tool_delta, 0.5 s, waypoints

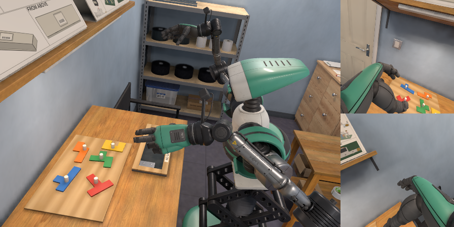R 45 360 1273, -72 49 -49, -61 -11 79, 96, tips 15 -12 123, 21 106 124, 4 106 125, -13 107 122, -28 104 102. L -4 475 643, -50 59 63, 83 12 54, 65, tips 15 -6 124, 24 -84 126, 6 -87 125, -10 -40 66, -21 -39 60. Base. Camera 1684, 6 52 85, 99 -12 0

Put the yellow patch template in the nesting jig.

R500500501 L507510589486468512477t500487500i500510500m500513500r500500500l500500500 B500500500
